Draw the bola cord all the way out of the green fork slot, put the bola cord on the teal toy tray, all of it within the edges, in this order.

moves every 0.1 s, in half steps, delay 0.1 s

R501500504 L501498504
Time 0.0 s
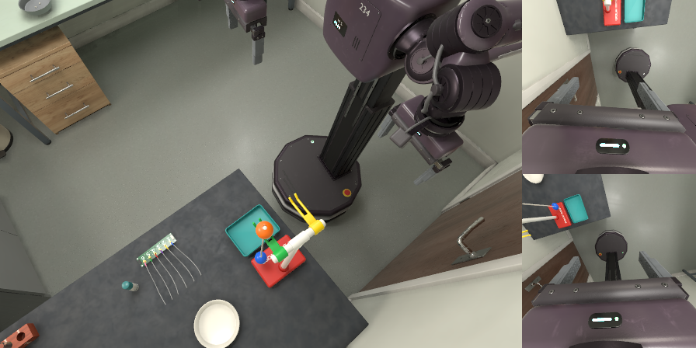C566 R493637389500600500453500588110e520573463 L574646322500600500453500588110e641581357

B500500504
B500500515
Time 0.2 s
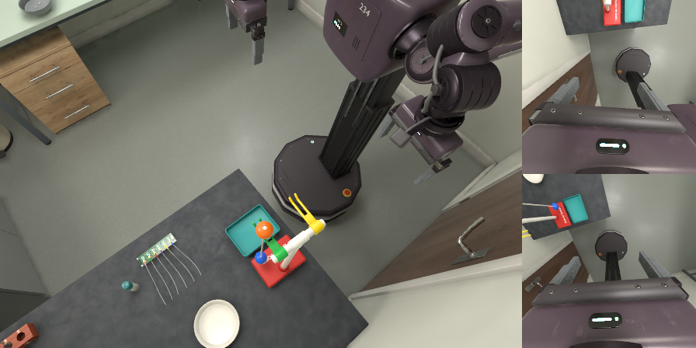C566 R493637389500600500452500588110e520573462 L574646322500600501453500588110e641581357

B500500529
B500500543
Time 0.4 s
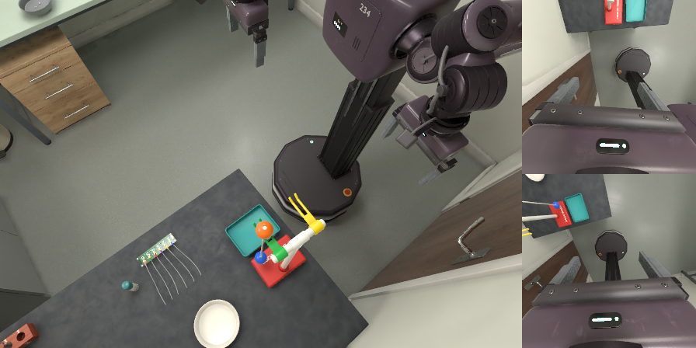C566 R494637386500600500450500586110e520573461 L577646322500600501450500587110e643581358

R505498502 B500500554
B500500562
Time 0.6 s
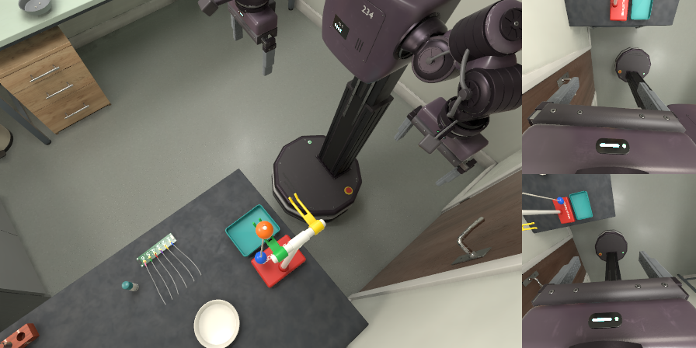C566 R499637379500600500444500583110e518573456 L586646321500600501444500583110e648581362

B500500568
B500500571
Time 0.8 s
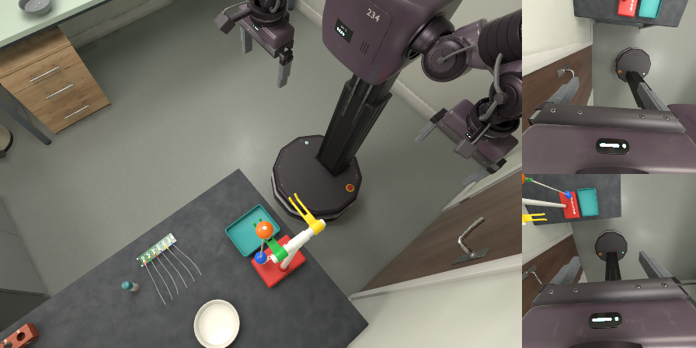C566 R506637370500600500436500576110e517573449 L599646321500600501435500576110e655581368

B500500570
B500500567
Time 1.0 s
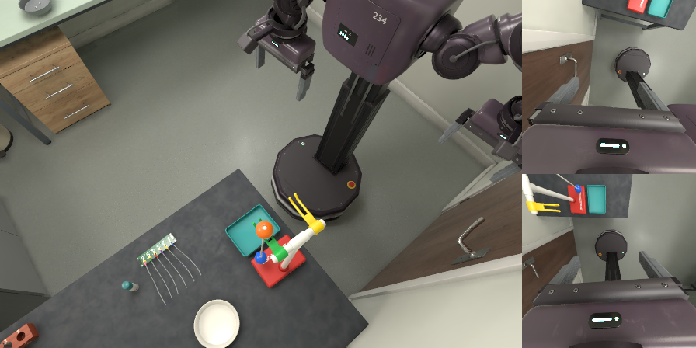C566 R514637361500600500427500569110e517573441 L612646323500600501427500569110e663581375

B500500561
B500500551
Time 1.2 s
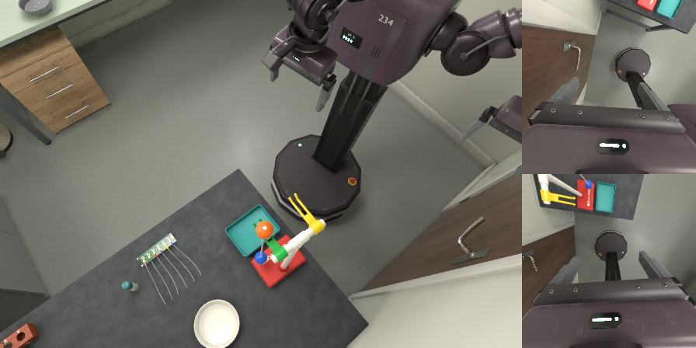C566 R523637353500600500421500561110e517573433 L624646326500600501421500561110e670581383

B500500539
B500500526
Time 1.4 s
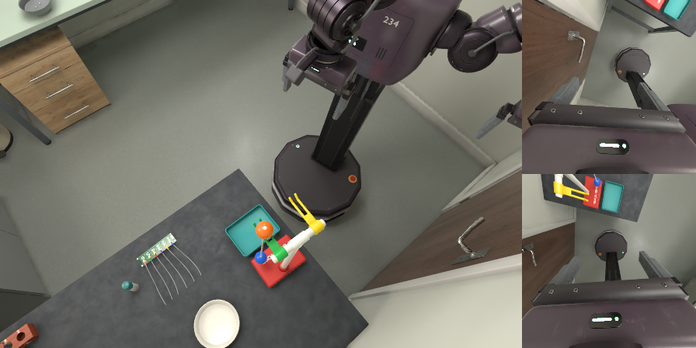C566 R530637348500600500416500555110e518573427 L632646328500600501416499555110e674581390

B500500512
hold
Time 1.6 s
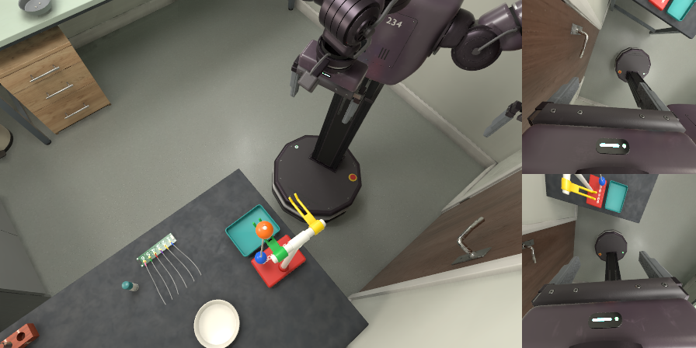C566 R533637346500600500415500552110e519573424 L636646330500600501415499552110e676581394

hold
R490510491494496502487 B500500500
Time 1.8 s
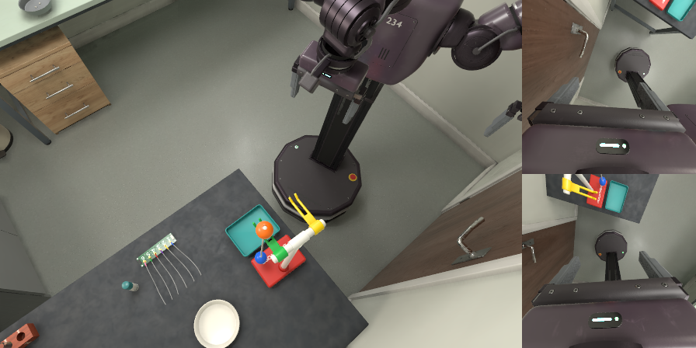C566 R533637346500600500415500552110e519573424 L636646330500600501415500552110e676581394

R482520477490490501475
R468532462484482503500
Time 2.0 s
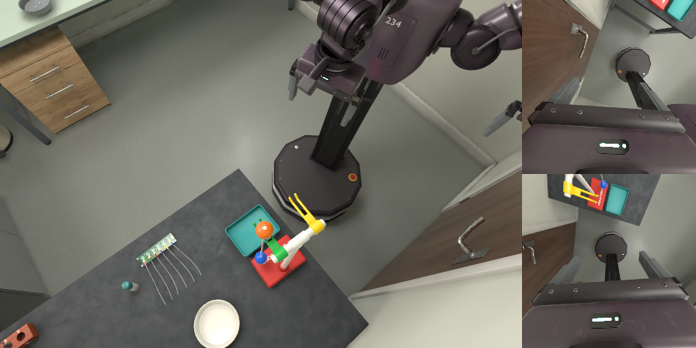C566 R531639344499600498413501550110e518574423 L636646330500600501415500552110e676581394

R459542448480478505462
R454546440476476504500
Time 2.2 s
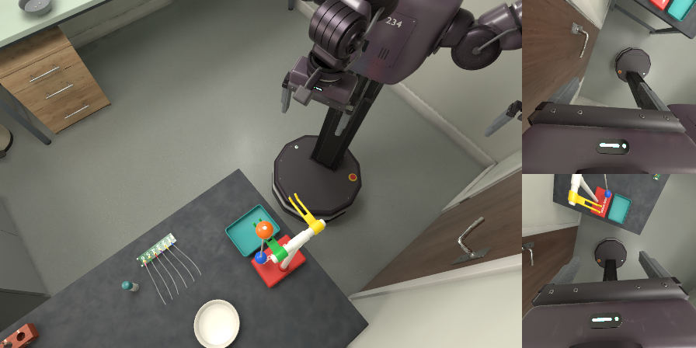C566 R528643339498600491410502543103e513576422 L636646330500600501415500552110e676581394

R452548438474474505500e441536482
R453550438474474505500e445538483
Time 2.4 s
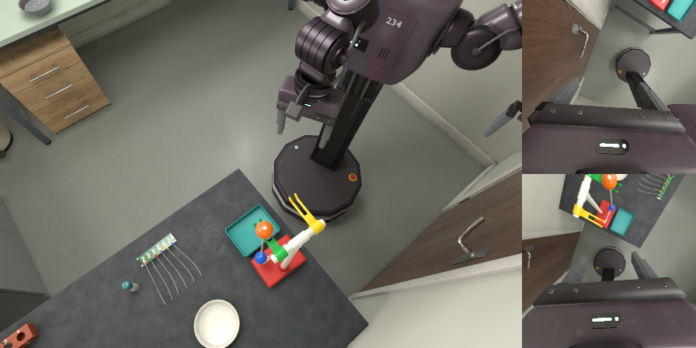C566 R522648332498598482406504534074e507579421 L636646330500600501415500552110e676581394

R455550437474474505500e455534486
R458552438475474506500e461534486
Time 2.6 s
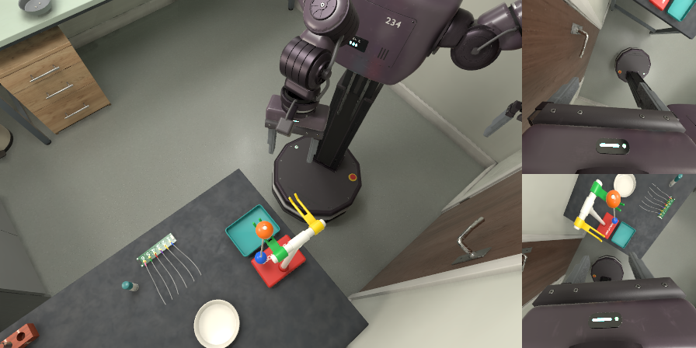C566 R517654324499596473403506524072e501583419 L636646330500600501415500552110e676581394

R460552438475474506500e463538485
R460554438474474505500e464542483
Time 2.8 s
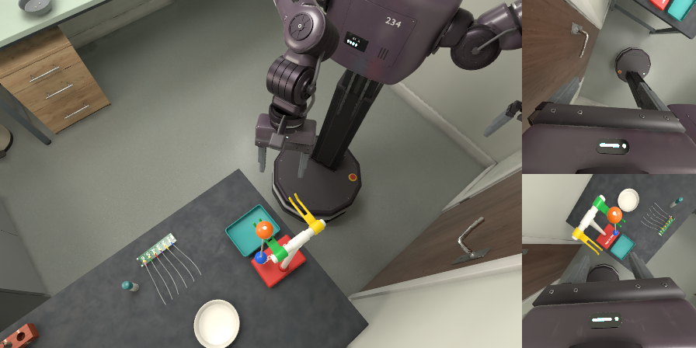C566 R513660317500593464401505514072e497586418 L636646330500600501415500552110e677581394

R462554437474474505500e466544482
R470552443474476505500e468548479
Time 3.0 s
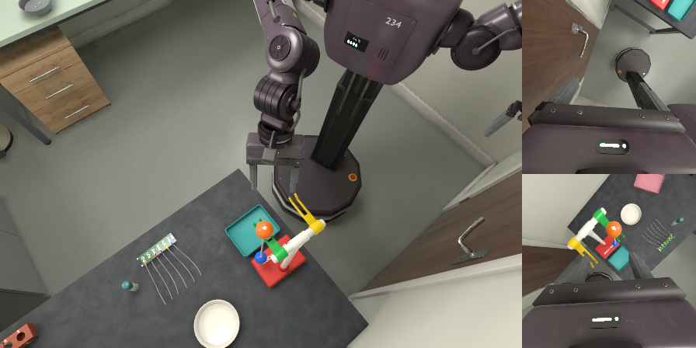C566 R509666310502590456400504503072e493591416 L636646330500600501415500552110e677581394

R479546450478478503500e466554480
R486536465484484503500e475546481
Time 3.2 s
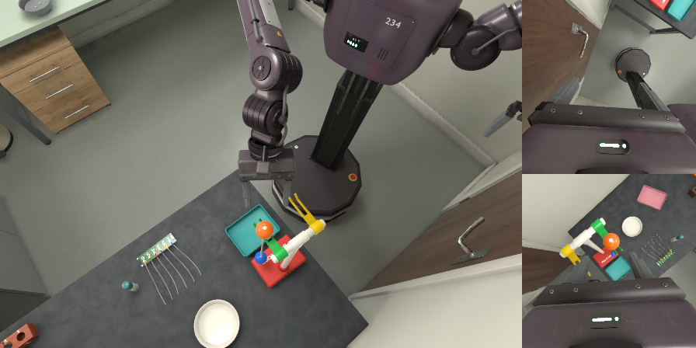C566 R506672303505586449400502494072e490596414 L636646330500600501415500552110e676581394

R495524480489490504500
R499510492
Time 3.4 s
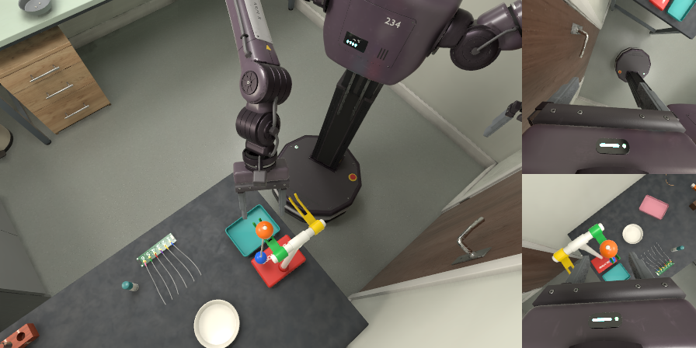C566 R505675300507584446401501489072e487601412 L636646330500600501415500552110e677581395

hold
hold
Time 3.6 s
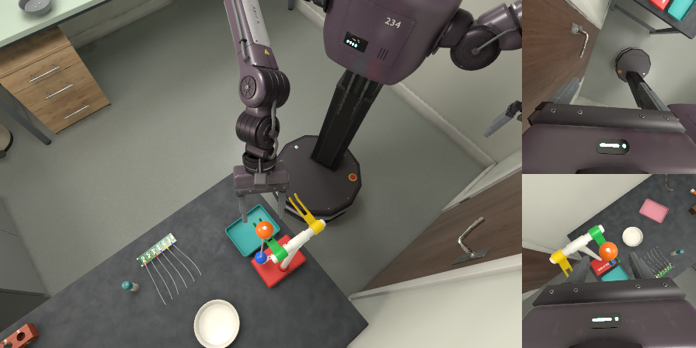C566 R505677298507582444401500487072e486602411 L636646330500600501415500552110e677581395

R499498504
hold
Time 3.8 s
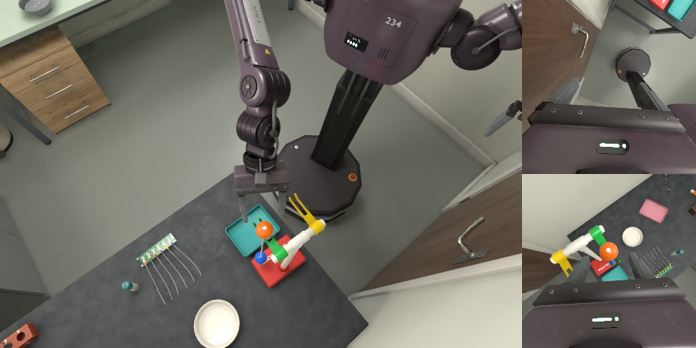C566 R505677298507582443401500487072e486602411 L636646330500600501415500552110e677581395

hold
R498498505
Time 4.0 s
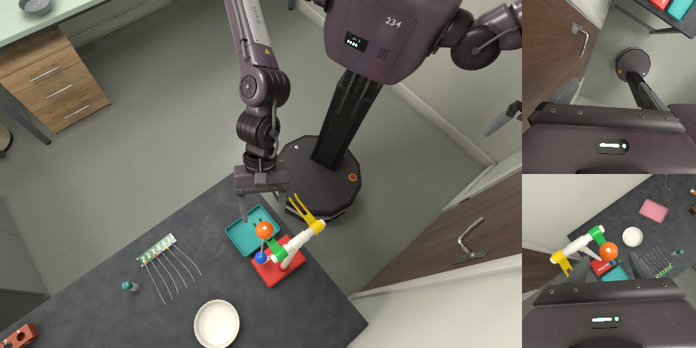C566 R505677298507582443401500487072e486602411 L636646330500600501415500552110e677581394

R498498507
hold
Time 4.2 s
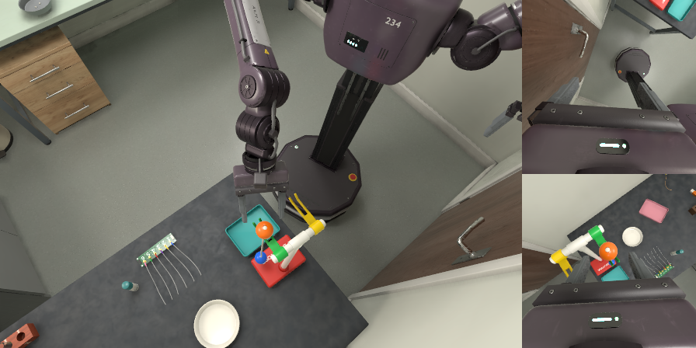C566 R505677299507582444401500488072e486602411 L636646330500600501415500552110e677581394

hold
hold
hold
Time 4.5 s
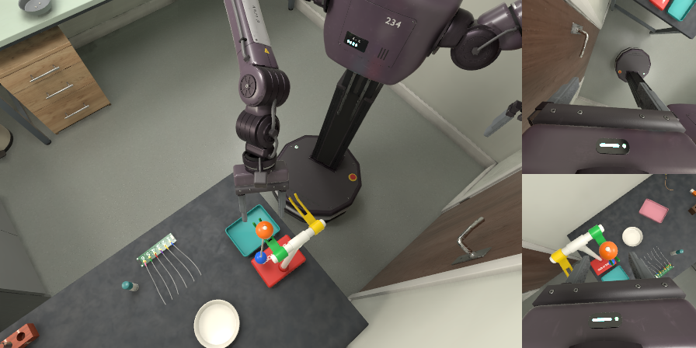C566 R505677299507582443401500488072e486602412 L636646330500600501415500552110e677581395

R501510497
R503522490
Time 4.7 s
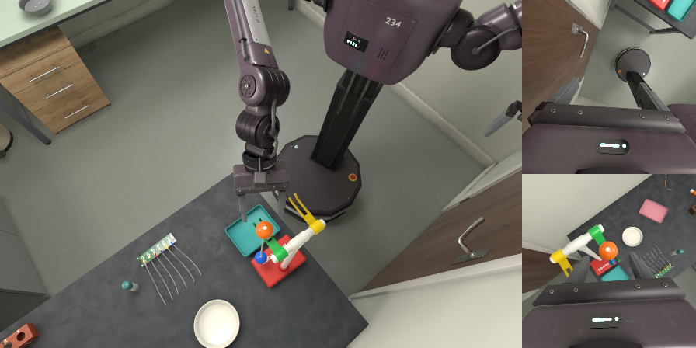C566 R505677299507582443401500488072e486602412 L636646330500600501415500552110e677581395

R503534484
R504542480500500500486
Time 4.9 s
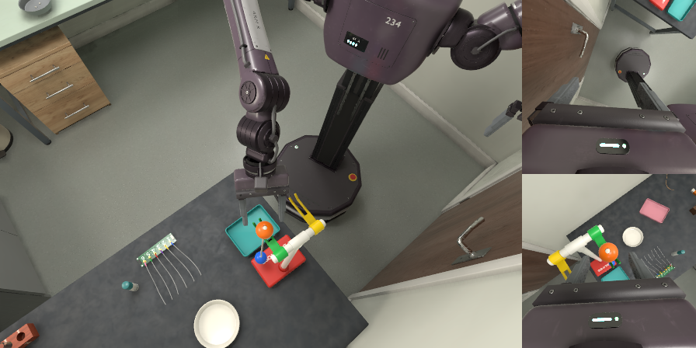C566 R505680297507582443401500488072e486603410 L636646330500600501415500552110e677581394

R504534482
R502522489
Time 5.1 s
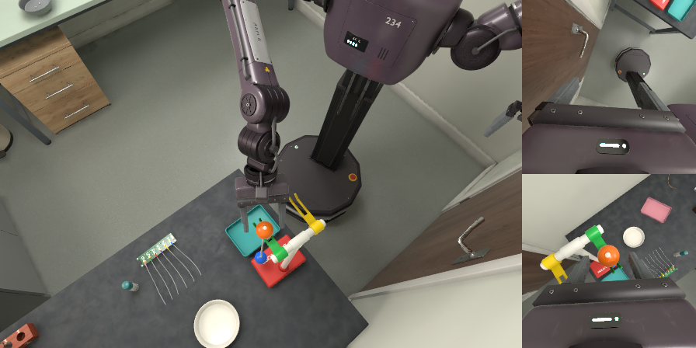C566 R505685294507582444401500488072e487607407 L636646330500600501415500552110e677581394

R501508496
hold
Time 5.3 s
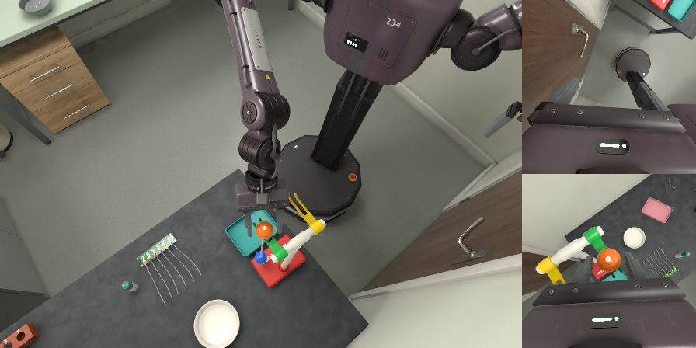C566 R506687292507582444401500488058e488608405 L636646330500600501415500552110e677581395

hold
R499498504497500499460
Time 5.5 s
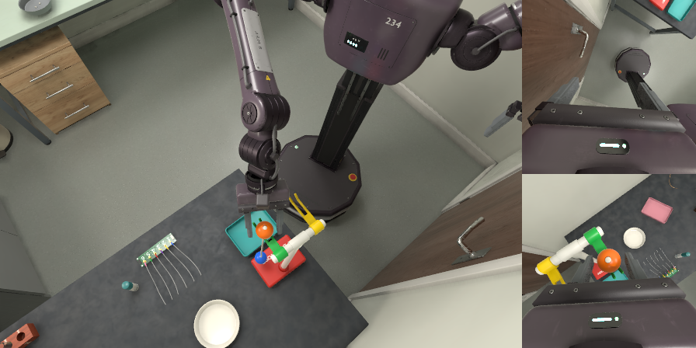C566 R506687292507582444401500488058e488609404 L636646330500600501415500552110e677581395

R499500504497500499460
R499500504500500500460
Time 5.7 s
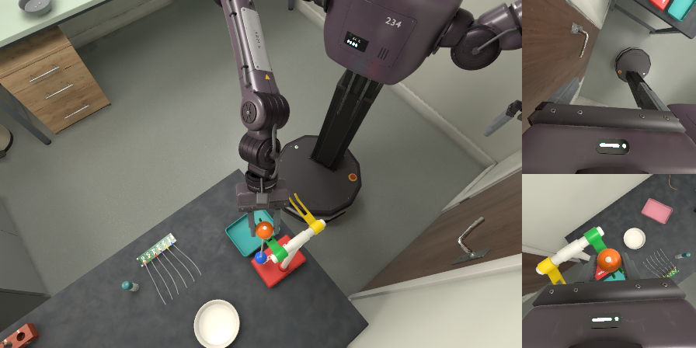C566 R506687292507582443401500488041e488609405 L636646330500600501415500552110e677581395

R499500504502500499490
R499500504500500500490
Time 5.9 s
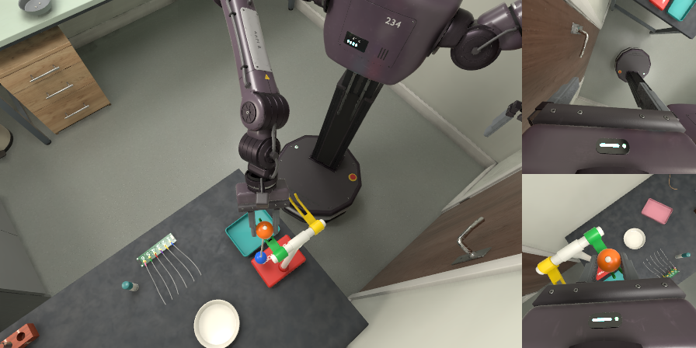C566 R506687292507582443401500488040e487609405 L636646330500600501415500552110e677581395

R499500504500500500490
hold
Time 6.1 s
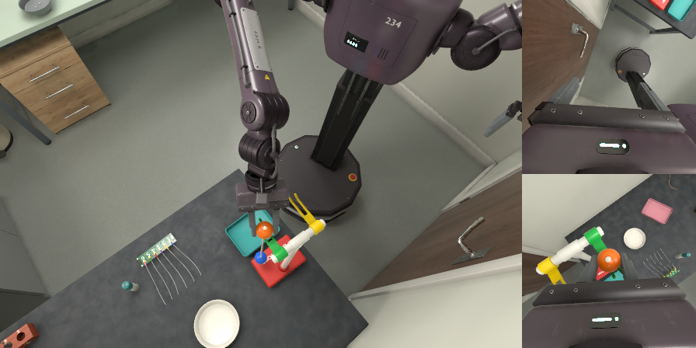C566 R506687292507582443401500488040e487609405 L636646330500600501415500552110e677581395

hold
hold
hold
